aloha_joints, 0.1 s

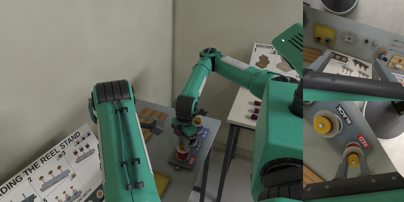R joints 90 41 -97 130 -95 84 -148, 414 -126 895, 0 1 -100, -84 54 0, 27. L joints 136 57 -109 114 120 -99 55, 464 286 1168, 0 0 -100, 0 100 0, 110. Torso joints 588. Base. Camera 228 643 1644, 33 -77 -55, -93 -37 -3
[2.376, 0.991, -1.908, 1.986, 2.098, -1.722, 0.962, 1.00, 1.563, 0.711, -1.700, 2.266, -1.667, 1.462, -2.585, 0.25, 0.588, 0.000, 0.000, 0.000]

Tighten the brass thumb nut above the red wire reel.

[2.376, 0.991, -1.908, 1.986, 2.098, -1.722, 0.962, 1.00, 1.563, 0.711, -1.699, 2.265, -1.665, 1.461, -2.592, 0.11, 0.588, 0.000, 0.000, 0.000]
